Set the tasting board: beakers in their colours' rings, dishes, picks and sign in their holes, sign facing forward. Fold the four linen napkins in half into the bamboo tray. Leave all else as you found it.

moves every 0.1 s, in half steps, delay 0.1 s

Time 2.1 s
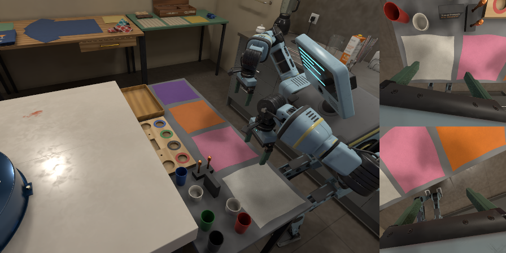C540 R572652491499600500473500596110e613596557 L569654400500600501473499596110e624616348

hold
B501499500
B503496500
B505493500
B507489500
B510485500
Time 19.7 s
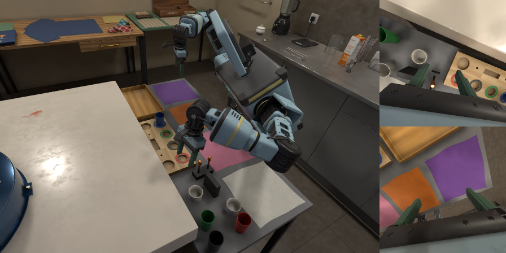C540 R490652559499600499473500596110e531597624 L503666395484598488438500579064e583632377

L539504416498490501500e549514486
L539504416500490500500e543516489
L539506418500490500500e540518491
L538506421500490500500e539512493
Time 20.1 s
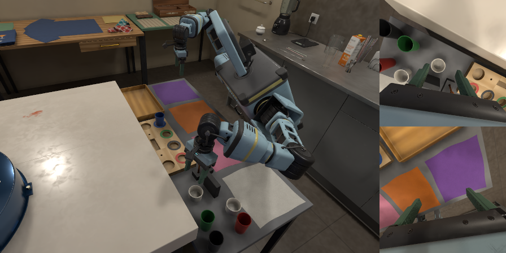C540 R490652559499600499473500596110e532596624 L512667376484598486433500574064e594636374

L537506422499490498500
L535506427499492498500
L531508437500492500500
L524514447498492501500
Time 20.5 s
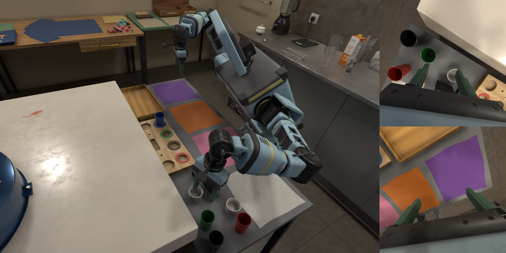C540 R490652559499600499473500596110e531596624 L520668359486598485428500569064e601639373

L520520458
L513526472500498500500
L506528484500498500500
L501526493
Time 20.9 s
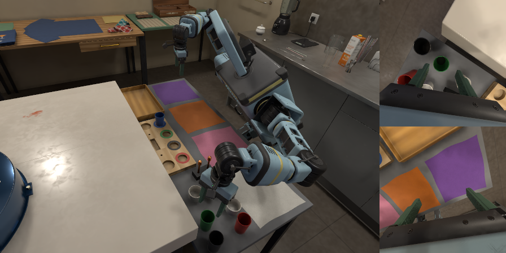C540 R490652559499600499473500596110e531596624 L525673349486598485425500566064e605642372

L499518498
L500508500
hold
hold
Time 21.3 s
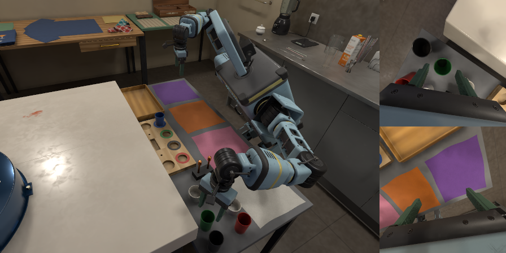C540 R490652559499600499473500596110e531596624 L525677349486598484425500566064e605643372

L497510499500500500497
L496522495500500500496
L496536495
L494542496
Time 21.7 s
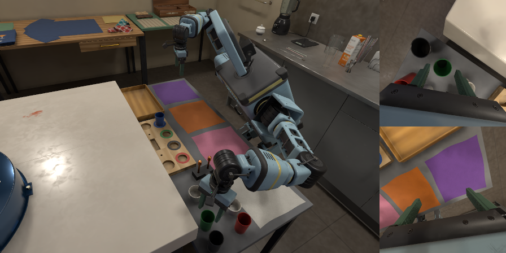C540 R490652559499600499473500596110e531596624 L524679348486598484425500566060e605644372

L497542497
L497538499
L500532500
L500522500
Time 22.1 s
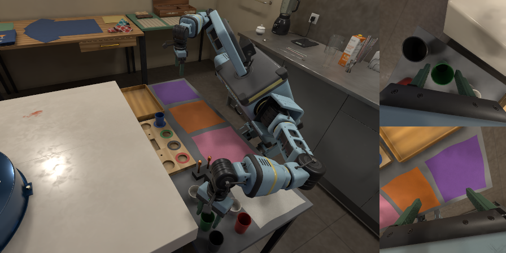C540 R490652559499600499473500596110e531596624 L524688347486598484425500566060e606646372

L500510500
hold
hold
L500500500500500500494
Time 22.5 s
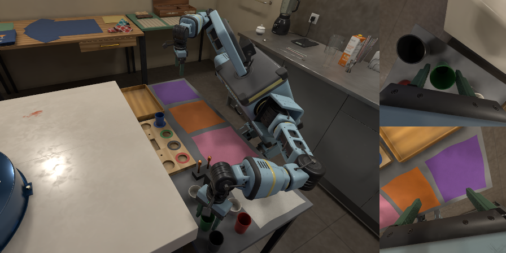C540 R490652559499600499473500596110e531596624 L524691347486598484425500566060e606647372

hold
L500500500500500500494
hold
L500500500500500500494
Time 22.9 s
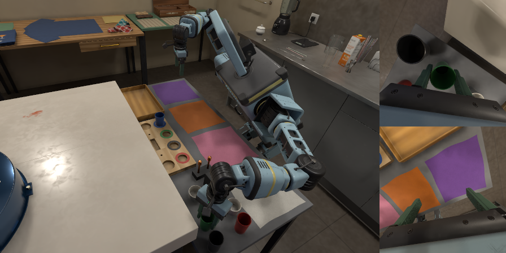C540 R490652559499600499473500596110e531596624 L524691347486598484425500566050e606647372

hold
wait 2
L498490501
L498476501
L499462503
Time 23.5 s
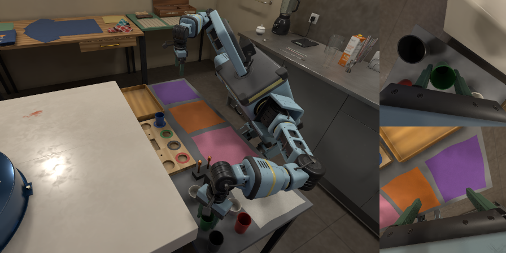C540 R490652559499600500473500596110e531596624 L523690347486598484425500566049e606647372

L500452504
L495444513e488478503
L488440526500502500500
L476452548500506500500
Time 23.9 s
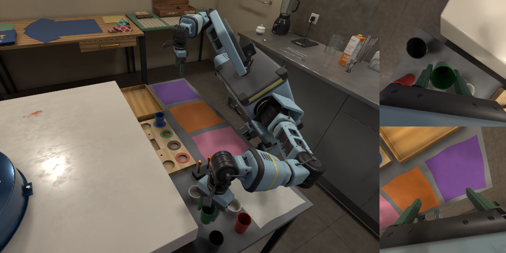C540 R490652559499600500473500596110e531596624 L523678350486598484425500566049e604644372

L467470568500510500500
L463484577500512500500
L460494580500512500500
L458498581500510500500e466482507
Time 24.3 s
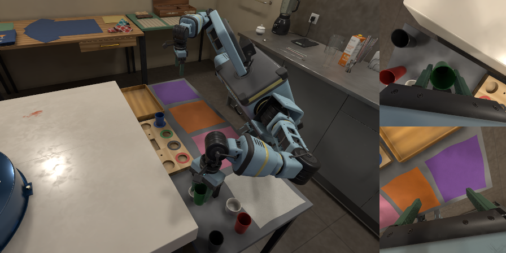C540 R490652559499600500473500596110e531596624 L515672365485598485430500571049e599640373

L461500582502510499500e462480509
L462498581502510499500e458482510
L462498581500512500500e455484512
L462498581500512500500e456484514
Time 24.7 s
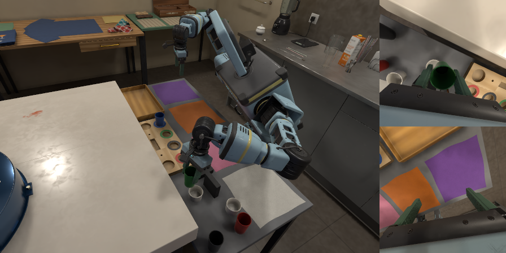C540 R490652559499600500473500596110e531596624 L507672383485598486436501577049e590636375

L463500583501510502500e457482516
L465500582501508502500
L468500583500508500500
L469502585500506500500
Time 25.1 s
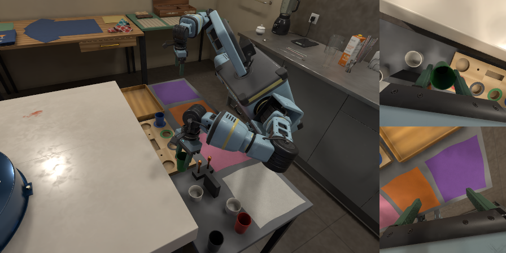C540 R490652559499600500473500596110e531596624 L499672401483598488442500581049e580633378

L469502585500504500500
L470502584500504500500e448482531
L470502584500506500500
L472502583
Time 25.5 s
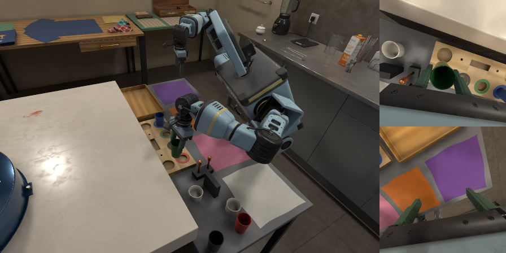C540 R490652559499600500473500596110e531596624 L492673420483598488445501583049e567629384

L473502585503504501500
L471502586503506501500e448488544
L472504583500506500500e449486548
L473502581e450490549
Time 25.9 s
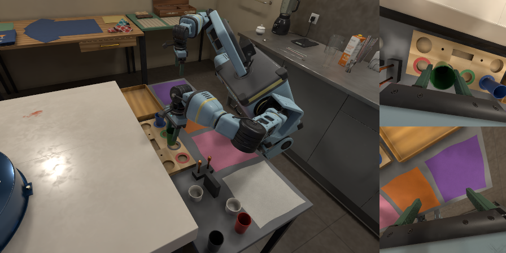C540 R490653559499600500473500596110e531596624 L486673439482598489448500585049e555627393

L475502580500504500500e453494550
L476504573e457494551
L479506565501504502500e465494545
L482512552501504502500
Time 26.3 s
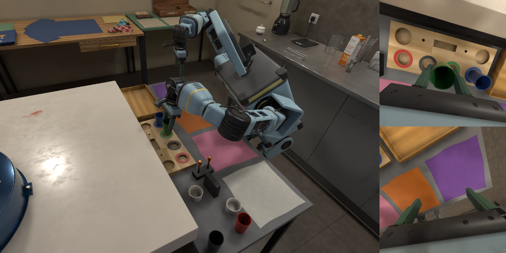C540 R490652559499600500473500596110e531596624 L480674455482598489450501587049e545625405

L488522541
L494528525500502500500
L498528514
L499524507
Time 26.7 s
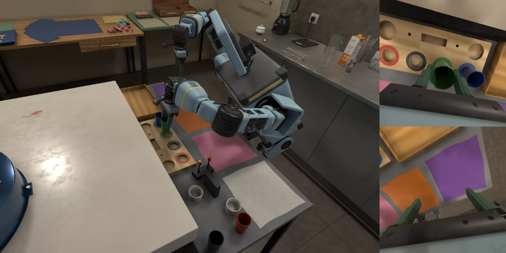C540 R490653559499600500473500596110e531596624 L478679463482598490452500588049e539626411

L501518502
hold
L500502500
hold
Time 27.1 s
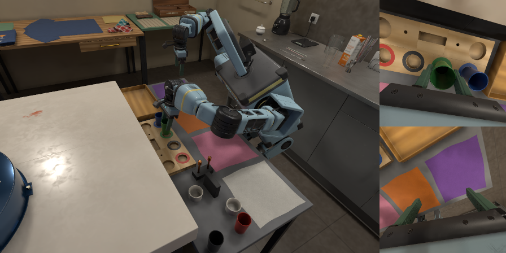C540 R490652559499600499473500596110e531596624 L478682464482598490452500588049e539628411

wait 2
L500502500
L502504499
L503508501
L501510502
L501512502
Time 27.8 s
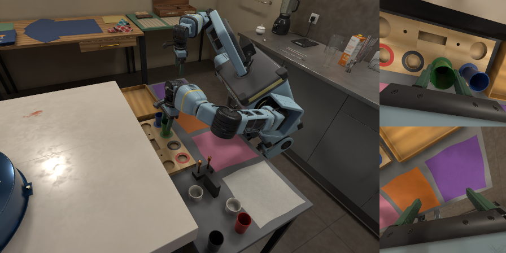C540 R490652559499600499473500596110e531596624 L478683464482598490452500588049e538629411

L500512500
L500512500
L500512500
L500510500
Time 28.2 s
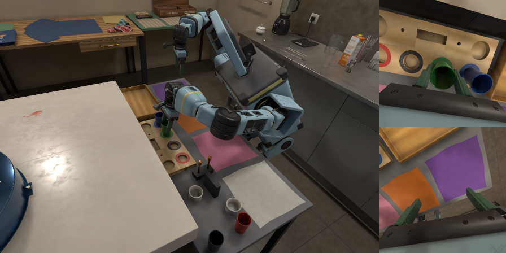C540 R490652559499600499473500596110e531596624 L478686464482598490452500588049e538630411

L500500500
hold
hold
hold
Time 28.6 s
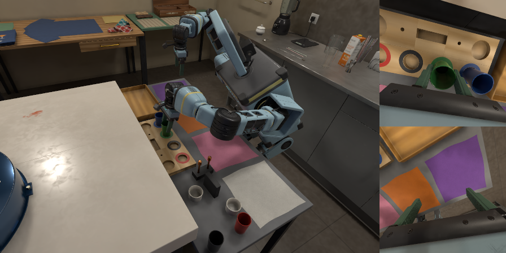C540 R490653559499600499473500596110e531596624 L478686464482598490452500588049e538630411

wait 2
L499500498
L499502498
L501506497
L501508497
L499512498
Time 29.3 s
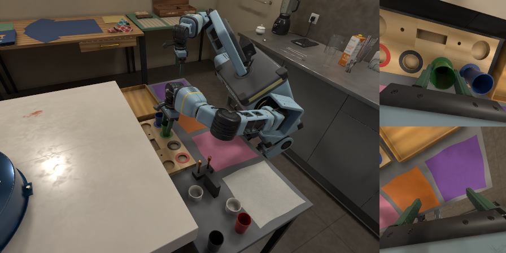C540 R490652559499600499473500596110e531596624 L478686464481598490452500588049e538631410

L500500500500500500500
L499500498
hold
hold
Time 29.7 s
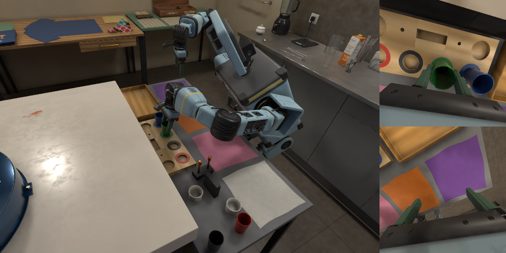C540 R490653559499600500473500596110e531596624 L478686464481598490452500588049e538631410

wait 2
L500500500500500500492
L500502500499500498500
L500504500
L500506500
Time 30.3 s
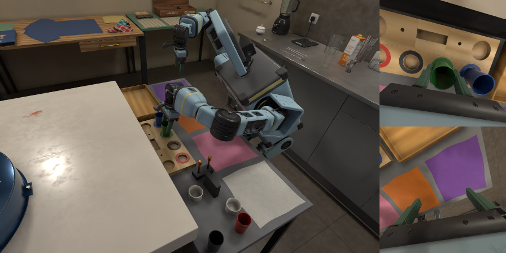C540 R490652559499600499473500596110e531596624 L478687464482598490452500588049e538631410

L500508500
L500508500
L499508498
L499508498
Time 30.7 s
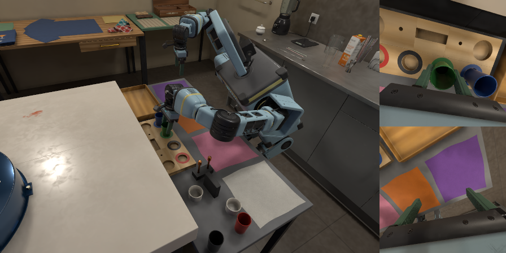C540 R490652559499600499473500596110e531596624 L478688464482598490452500588049e538632410

L500508500
L500508500
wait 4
L500510500
L502508499
hold
L498508496
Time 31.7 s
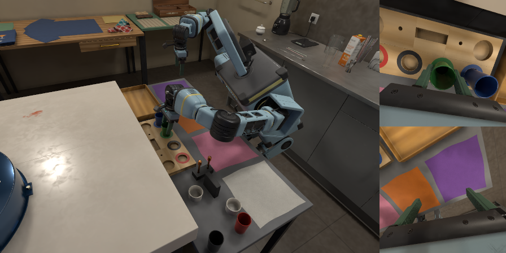C540 R490652559499600499473500596110e531596624 L478689464481598490452500588049e538632410

hold
hold
L497508499
hold
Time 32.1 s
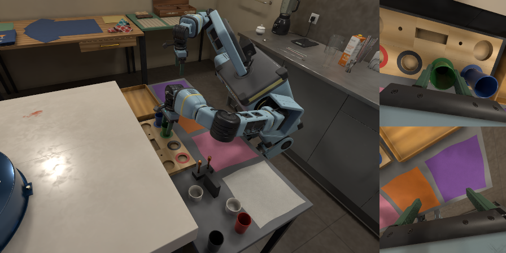C540 R490652559499600499473500596110e531596624 L478689464481598490452500588049e538632410

L497510499
L496508502
L499508503
hold
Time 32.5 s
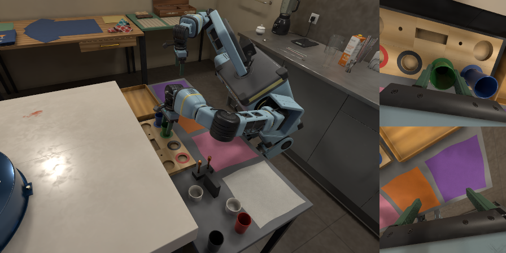C540 R490652559499600499473500596110e531596624 L478689464482598489452501588049e538632411

L501508502
L502508504
L503508503
L503508501
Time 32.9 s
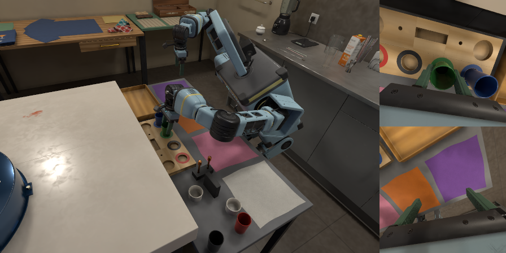C540 R490652559499600499473500596110e531596624 L478689464481598489452500588049e538632410

L504508498
hold
L503508497
L502508495
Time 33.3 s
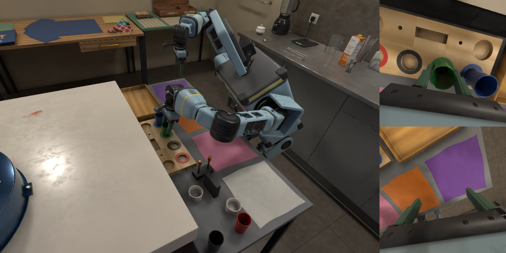C540 R490652559499600499473500596110e531596624 L479689464481598490452500588049e538632410

L501508493
hold
L499508494
L497510493
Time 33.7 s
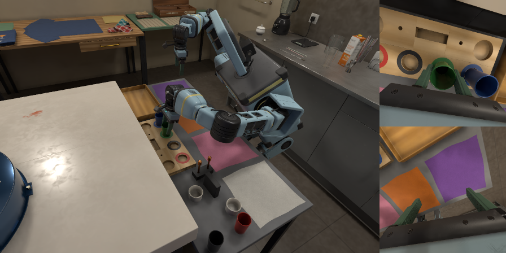C540 R490652559499600499473500596110e531596624 L478689464481598491452499588049e538633409

L497510493
L497510493
L495508494
L497510497
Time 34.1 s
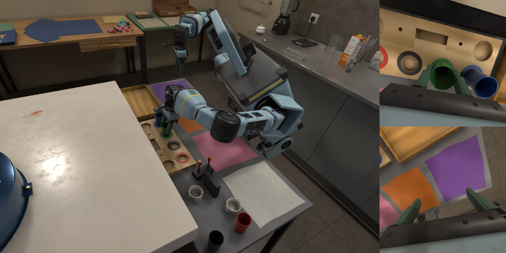C540 R490652559499600499473500596110e531596624 L478688463481598491452499588049e538633410

L497510499
L498510501
L497508503
L498508505
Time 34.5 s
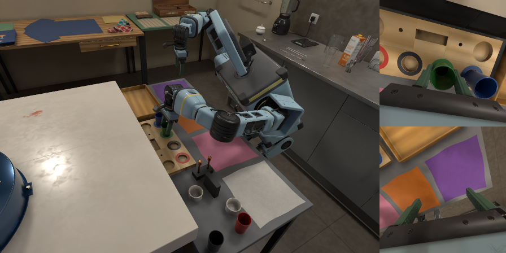C540 R490652559499600499473500596110e531596624 L478688463482598490452500588049e538633410

L501508506
L503508507
L501508506
L496506502
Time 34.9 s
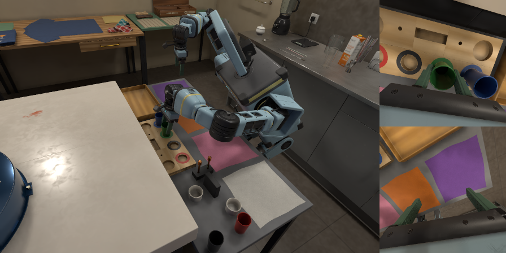C540 R490652559499600500473500596110e531596624 L478689464482598489452501588049e537633411

L497508499
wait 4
L500508500
hold
L504508498
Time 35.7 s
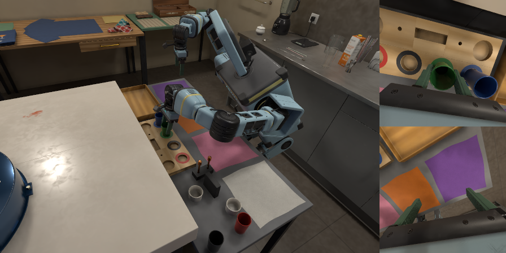C540 R490652559499600499473500596110e531596624 L478689464481598490452500588049e538633410

L507508497
hold
hold
L505508496
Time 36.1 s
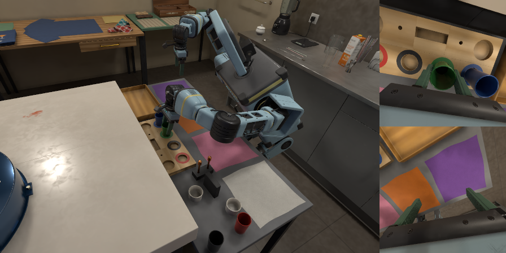C540 R490652559499600499473500596110e531596624 L479689464481598490452499588049e538633410

L504508494
L501508493
L500508491
L500510491
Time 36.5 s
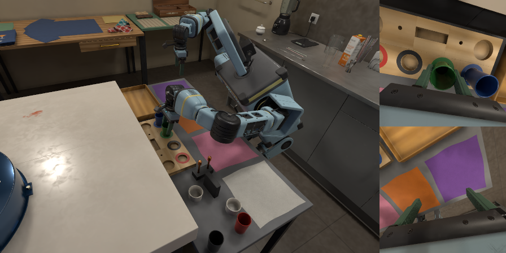C540 R490652559499600499473500596110e531596624 L479689464481598491452499588049e538633409

L499510489
L498510490
hold
L497510493
